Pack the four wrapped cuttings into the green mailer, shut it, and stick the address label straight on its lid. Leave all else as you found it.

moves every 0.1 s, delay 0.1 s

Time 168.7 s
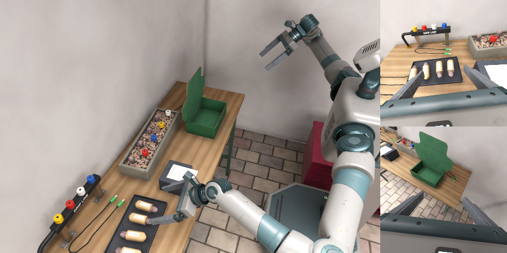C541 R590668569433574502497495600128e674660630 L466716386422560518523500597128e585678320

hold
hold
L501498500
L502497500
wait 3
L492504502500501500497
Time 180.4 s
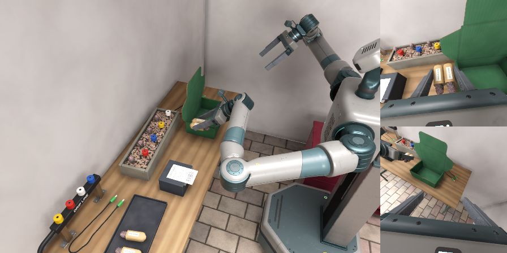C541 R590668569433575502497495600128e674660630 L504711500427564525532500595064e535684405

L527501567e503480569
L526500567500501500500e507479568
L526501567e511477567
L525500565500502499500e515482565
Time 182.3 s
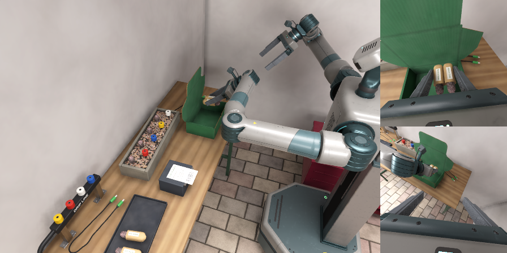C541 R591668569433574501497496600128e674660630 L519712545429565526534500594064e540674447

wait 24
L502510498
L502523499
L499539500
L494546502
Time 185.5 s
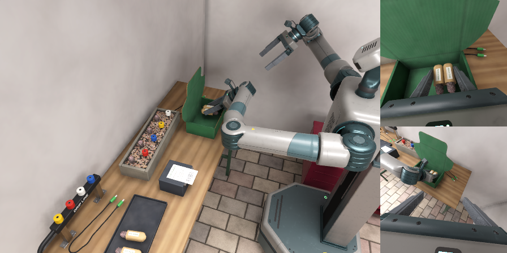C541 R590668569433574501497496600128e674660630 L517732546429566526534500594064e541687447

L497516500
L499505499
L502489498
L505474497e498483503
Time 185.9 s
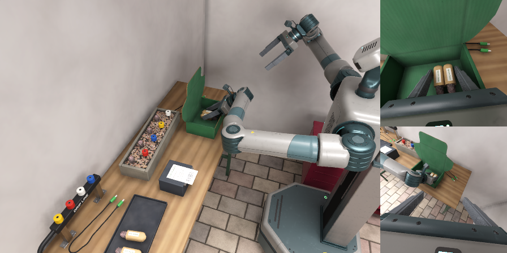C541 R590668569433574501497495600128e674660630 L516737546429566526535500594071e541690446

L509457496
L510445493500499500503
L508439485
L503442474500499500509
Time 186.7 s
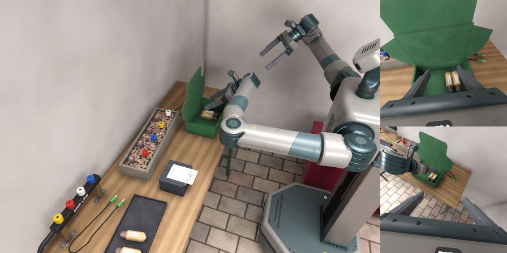C541 R591668569433574501497496600128e673660630 L517710532429565525533500594087e536674432

L476499431500498501500
L476500431500497501506
L475500431
L475500431500497500507e500502429
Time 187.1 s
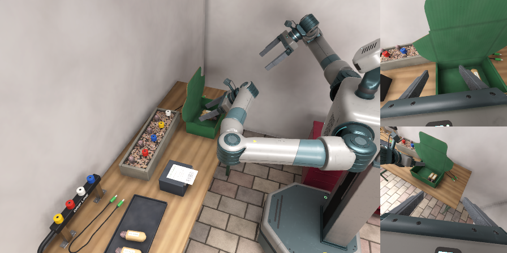C541 R591668569433574501497496600128e674660630 L510710509427564524531500595099e534674409

L475500431e504500427
L476500431500497501506e508500428
L476500431e512500428
Re499499500 L476500431500497501500
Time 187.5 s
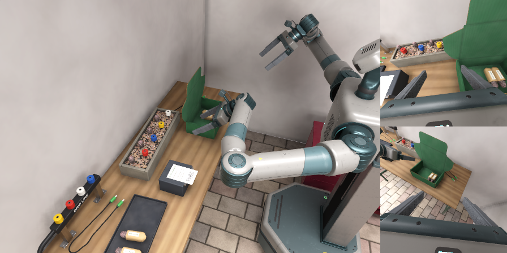C541 R590668569433574501497496600128e674661630 L502710486426564522529500596112e537674385

L475500431
L475499431500497500500
L475499431500497501500
L475499431500497501500
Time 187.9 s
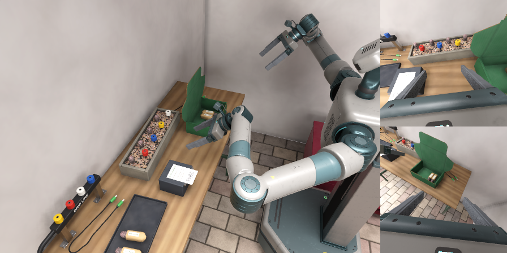C541 R591668569433574501497495600128e674660630 L495710463426564520526500597112e546675362

L475499432500497501500
L476499431500497501500e535498444
L476499431500497501500
L476499431500497501500
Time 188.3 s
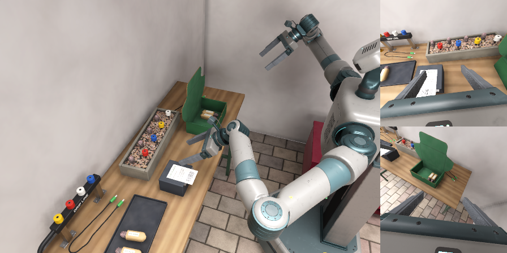C541 R590668569433574501497495600128e674660630 L487710440424563518523500597112e558675343

L475499432500497501500
L475499432500497501500
L475498432500497501500
L476498431501497501500
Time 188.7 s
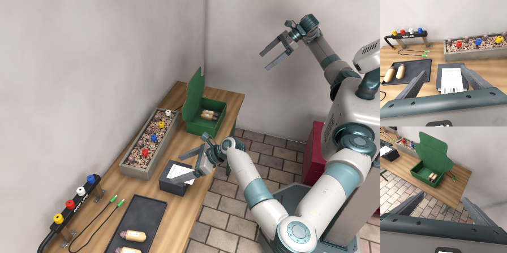C541 R590668569433574501497495600128e674660630 L480710417423562515520500598112e572675330

L476498431501497501500e533495471
L476499431500497501500
L476499432500497501500
L476500432500497501500
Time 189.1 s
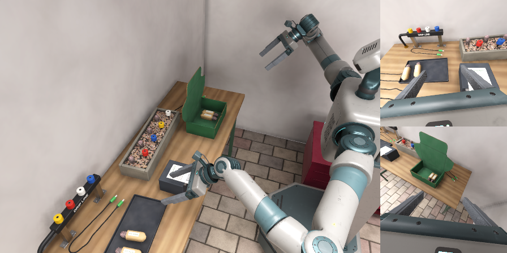C541 R590668569433574501497495600128e674660630 L473710394422562513517500599112e583674321

L476501432500497501500
L476501432500497501500
L476505435500497501500
L477510440500497501500
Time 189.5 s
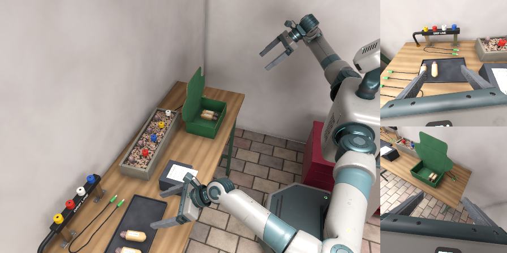C541 R590668569433574501497495600128e674660630 L465711371422561511514500599112e590673317

L482517455
L487520472500498501500
L494516488
L498508496
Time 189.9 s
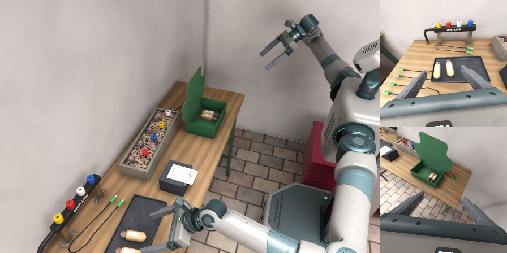C541 R590668569433574502497495600128e674660630 L460716356421561510512499599112e591674316

hold
hold
hold
hold
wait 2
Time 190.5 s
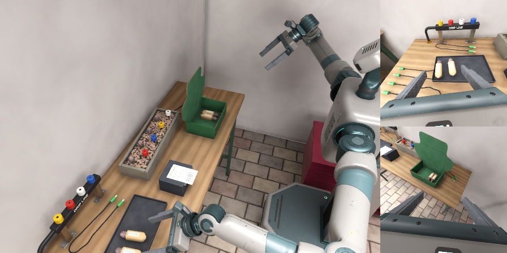C541 R590668569433574502497495600128e674660630 L459718356421560509511500599112e591674316

L501498502
L501498503
hold
hold
hold
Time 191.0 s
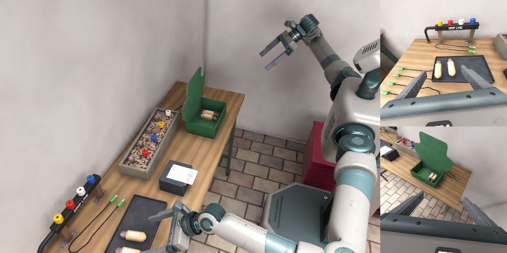C541 R590668569433574502497495600128e674660630 L459718357421560509511500599112e591674316

L492504502500501500500
L481509504500503501497
L469518506500504501500
L462523508499505501500e467507522
L466528507
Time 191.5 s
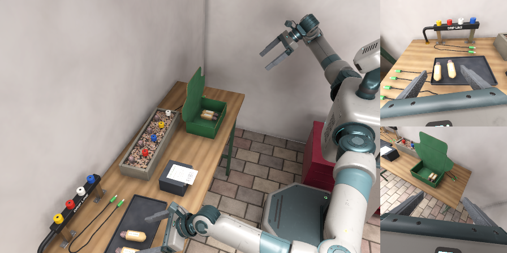C541 R590668569433574502497495600128e674660630 L453722358421560512514500599109e584676320

L472529506
L481528504
L487525503
L493517502500500500500
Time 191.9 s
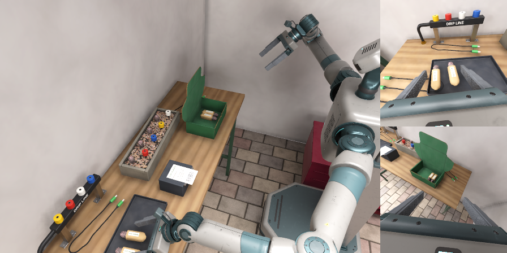C541 R590668569433574502497495600128e674660630 L443732359421560513517500599109e576679326

hold
L500502500
L501499500500500500497
hold
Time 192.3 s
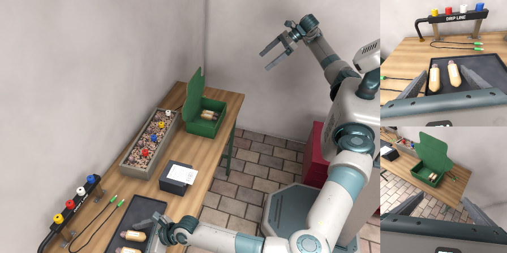C541 R590668569433574502497495600128e674660630 L442735359421560513517500599109e575680327

hold
L501498501500500500497
hold
L502498501500500501497
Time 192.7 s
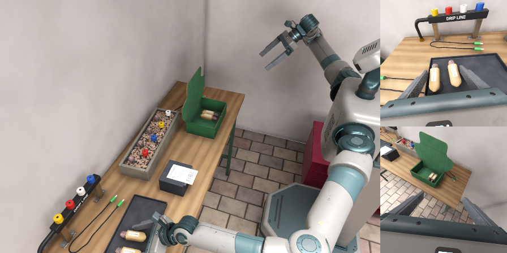C541 R590668569433574502497495600128e674660630 L442735359421560513517500599103e575680327

hold
L502499500500500500497
hold
L501498500500500500497
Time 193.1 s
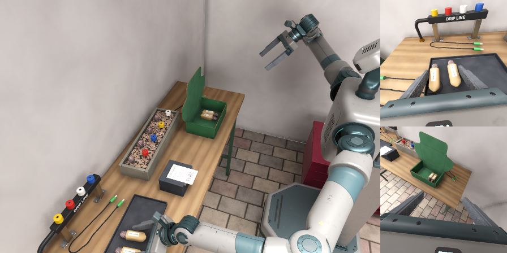C541 R590668569433574502497495600128e674660630 L442735359421560513517500599097e576680327

hold
L501498500500500500497
L501499500
L501499500500500500497
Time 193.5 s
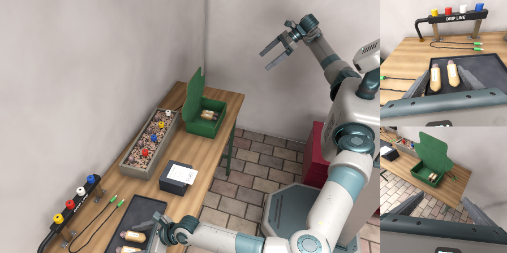C541 R590668569433574502497495600128e674660630 L442735359421560513517500599091e576680327

hold
L501498501500500500497
L501498500
L501498500500500500497
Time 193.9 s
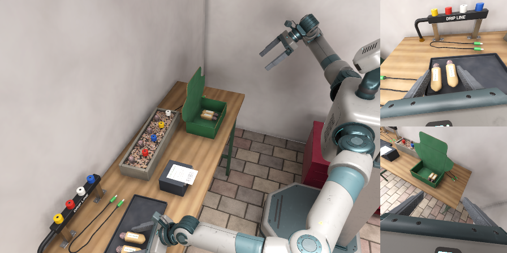C541 R590668569433574502497495600128e674660630 L442735359421560513517500599085e575680327

hold
L501499500500500501497
hold
L501499501500500500497
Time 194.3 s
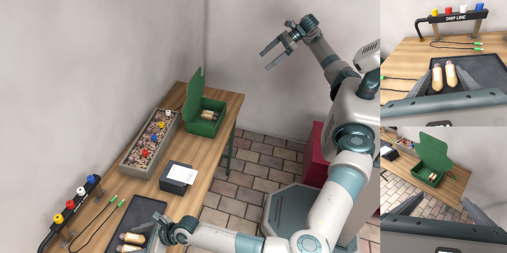C541 R590668569433574502497495600128e674660630 L442735359421560513517500599079e576680327

hold
L501498501500500500497
L501500500
L501502500500500500497
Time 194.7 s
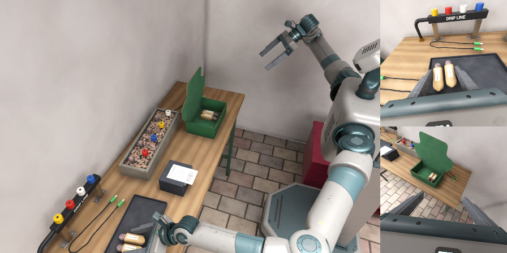C541 R590668569433574502497495600128e674660630 L442735359421560513517500599073e576680327

L501503500
L501504500
hold
hold
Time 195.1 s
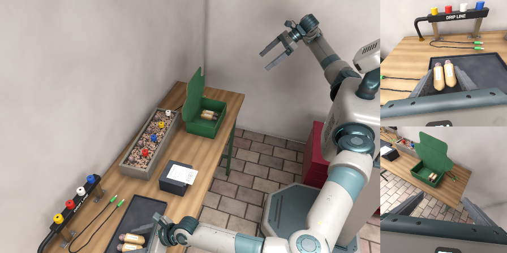C541 R590668569433574502497495600128e674660630 L442737359421560513517500599070e575681327

hold
L501499500500500500497
hold
L501499501500500500497
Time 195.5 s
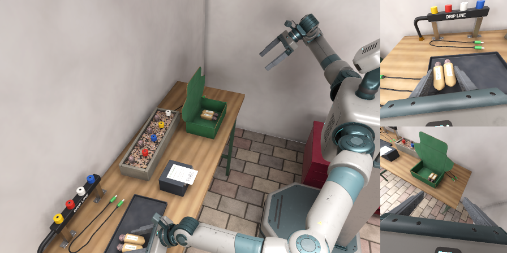C541 R590668569433574502497495600128e674660630 L442737359421560513517500599067e575681327

hold
L501498501500500501497
hold
hold
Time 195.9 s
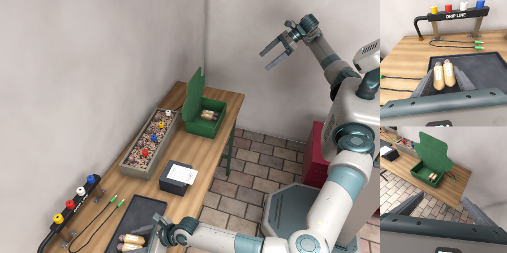C541 R590668569433574502497495600128e674660630 L442737359421560513517500599064e575681327

L501498500500500500500
hold
hold
hold
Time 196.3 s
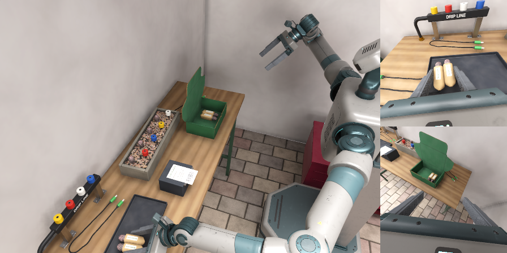C541 R590668569433574502497495600128e674660630 L442737359421560513517500599064e575681327

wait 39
L502497500
L503487500
L506474499
L509456500
L512445503
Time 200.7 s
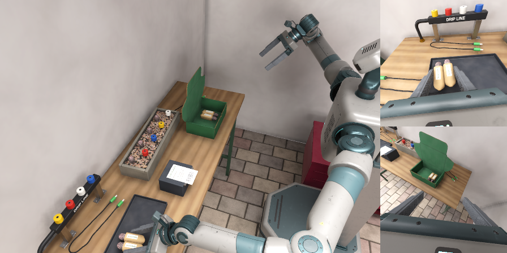C541 R590668569433575502497495600128e674660630 L443731359421560513517500599064e577679325

L518441513500501500500
L523445525
L528459540500502499500
L531473552e499492499
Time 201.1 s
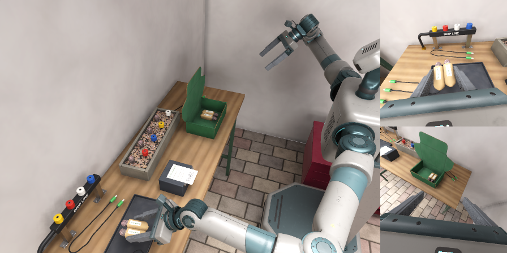C541 R590668569433574502497495600128e674660630 L449713366421560514518500598064e580675323

L533486560500503499500
L533493564
L533497564500503499500
L533498565500503499500
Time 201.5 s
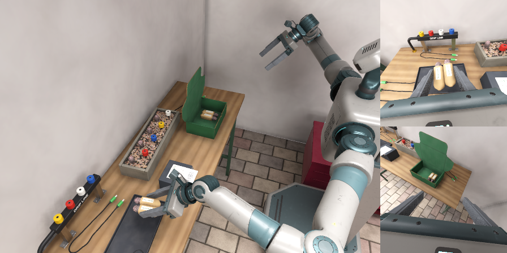C541 R590668569433575502497495600128e674660630 L459710387422561516520500598064e578674324

L533498564
L533499565500503499500e478500519
L533500564e476500522
L533499565499503499500e473500526
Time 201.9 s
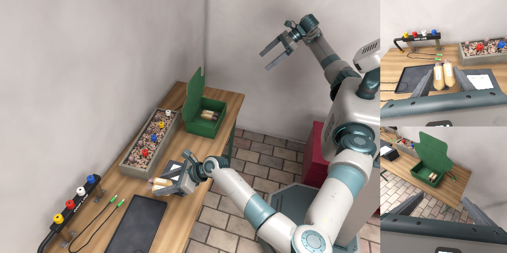C541 R590668569433575502497495600128e674660630 L468710408423562518523500597064e572674329

L534499565499503499500e471499529
L534499565500503499500
L533499564500503499500
L533500564
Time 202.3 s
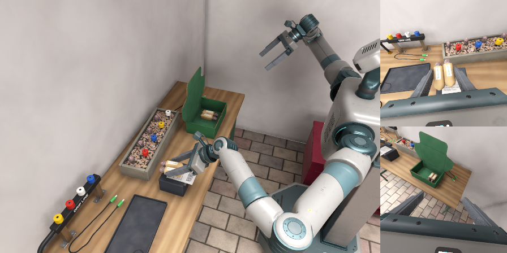C541 R590668569433575502497495600128e674660630 L478710430425563520526500597064e562674339

L533499564500502499500e467502545
L534500564500503499500e468498548
L533499564
L533500564500503499500
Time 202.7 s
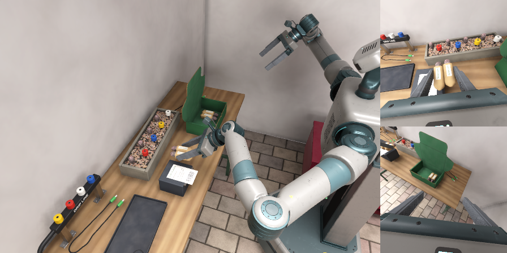C541 R590668569433575502497495600128e674660630 L488710452426563522528500596064e551674354

L532499564
L532500564500502499500e474500564
L531500564500502499500e477499568
L531501565500502499500e480497568
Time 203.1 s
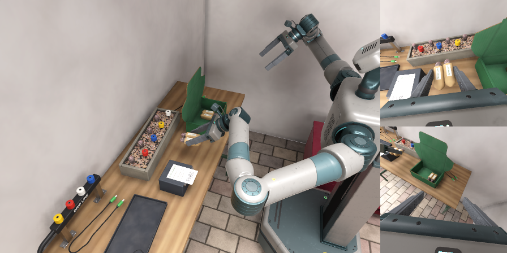C541 R590668569433574502497495600128e674660630 L497711474427564523530500595064e541674374

L530501565500502499500
L530502565500502500500
L529502565500502500500
L529502565500502500500
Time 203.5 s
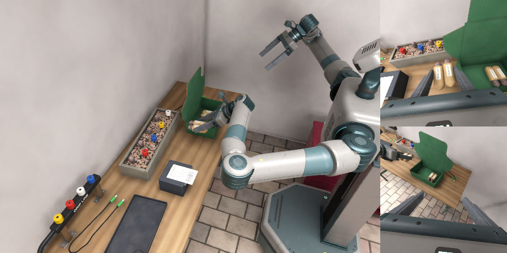C541 R590668569433574501497495600128e674660630 L505711496428565524532500595064e535675398

L528502563500502499500e500499570
L527501560500502499500
L523501550
L518500538500502500500
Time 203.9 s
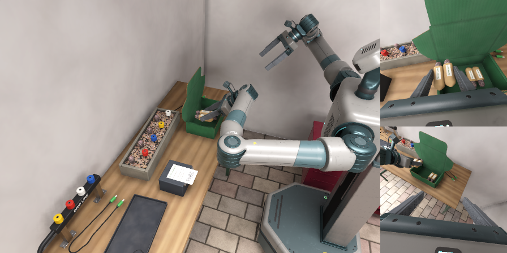C541 R591668569433574501497496600128e673661630 L513712517429566525534501594064e534674420

L511500521
L505499509
hold
hold
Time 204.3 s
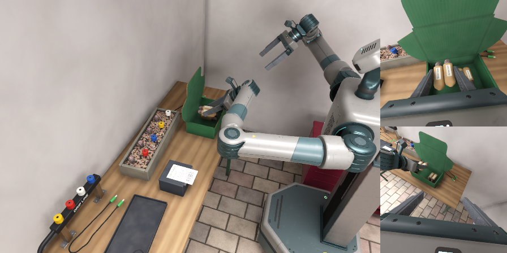C541 R590668569433574501497495600128e673660630 L515713523429566526535501594064e535674426

hold
L501499499
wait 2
L500499497
hold
L500499497
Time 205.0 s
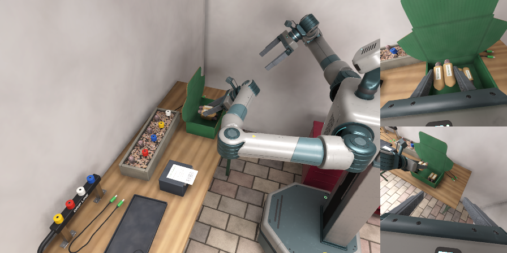C541 R591668569433574501497496600128e673660630 L515713523429566526535501594064e535675425

hold
L501499498
hold
hold
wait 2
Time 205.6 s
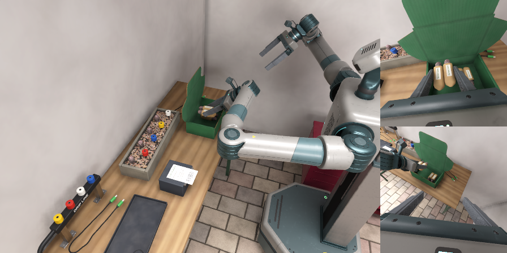C541 R591668569433574501497496600128e673660630 L515713523429566526535501594064e535675425

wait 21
L498510500
L496522501
L492538502501499500500
L491545503
L491546503e503528501
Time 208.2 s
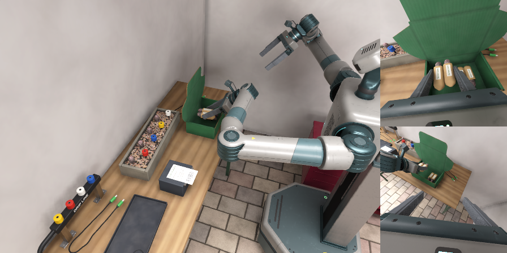C541 R591668569433574501497496600128e673660630 L514721523429565526535500594064e535681425

L492540503
L494532502500500500500
L496525501500500500507
L498515500
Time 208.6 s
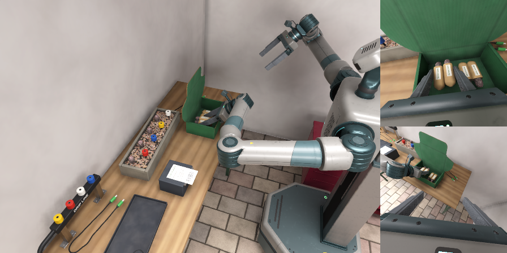C541 R591668569433574501497495600128e674660630 L511734524429565526534500594064e536688425

L499507500
hold
L501497499
L503487498
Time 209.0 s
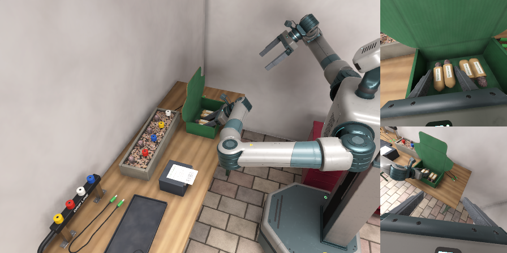C541 R591668569433574501497496600128e674660630 L510737525429565526534500594071e536690425

L505475497
L508458495
L510447494e496467499
L511438491499503500500
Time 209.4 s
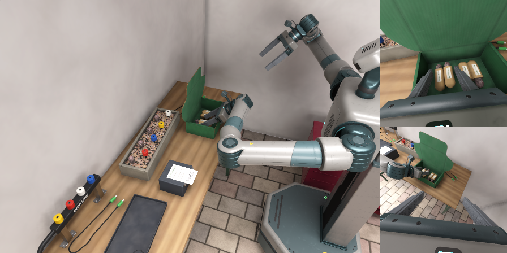C541 R590668569433574501497496600128e674660630 L512729524429565526534500594071e535684425

R499498499500499500494 L511436488498506500497
R489494499500496502500 L511436484496511500500
R477489499499492503484 L510438480494515500497
R462483500498487505500 L509443477493519500500
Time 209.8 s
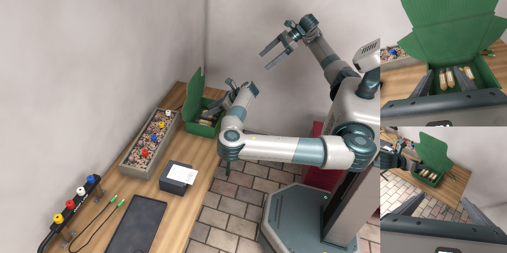C541 R589667569433574500495496600111e673661630 L516708521431566530542502591065e534670419

R450478502498482506489 L507449475492521500497
R443475502498479508500 L506453475492522500500e501468455
R440473502498478509489 L504456476492522500497e503471457
R440472502498479509500 L501458478492522499500e505473462
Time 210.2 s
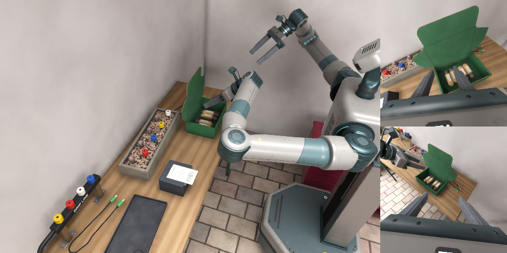C541 R572661569430570483475498597089e665664630 L518691513439569539562510578059e535658405

R440472502497479509488 L497460480492522499497
R440472503497479509500 L491462483492522500500
R440473503497478509489 L487464484492522500497
R441472503498478509500 L484465486492522500500
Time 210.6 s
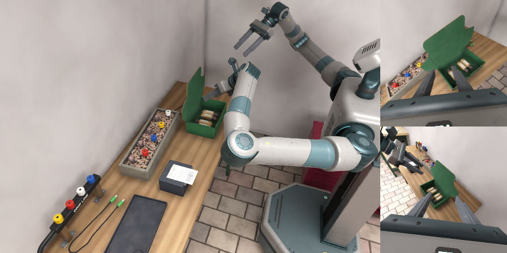C541 R552652570431562463452498588066e651667627 L517678507451574546579516559053e537652395

R441472502498478509488 L481467488492522500497
R442473502498479509500 L477468489492523500500
R443473502498479509490 L474470490493523500497
R445474503498480509500 L472472492493522500500
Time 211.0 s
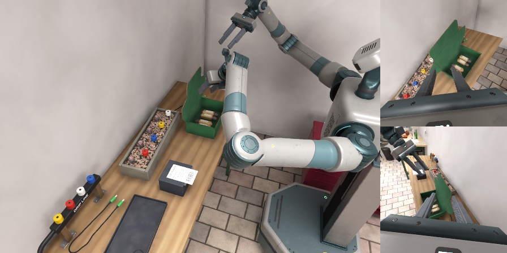C541 R533643570438554444431496572043e631666618 L510668503464579550592520535047e539648392

R448474502498481509494 L471473493493521501497
R456478501498484507500 L470474494492521501500
R466482501499487506500 L467474495492521501497
R479488500499492504500 L466474495492521501500
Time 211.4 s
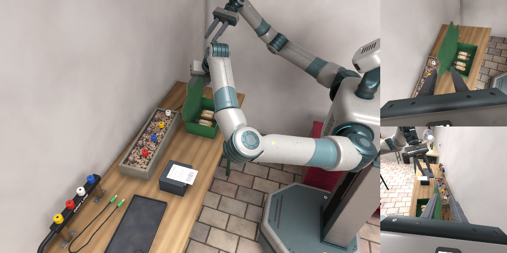C541 R515636571447547429418491556038e614657606 L500659500477583550597521509041e539644398

L465474495492522501500
R498496499500499501500 L469476495493520501500
L473479496494517501500
L483486497496511501500
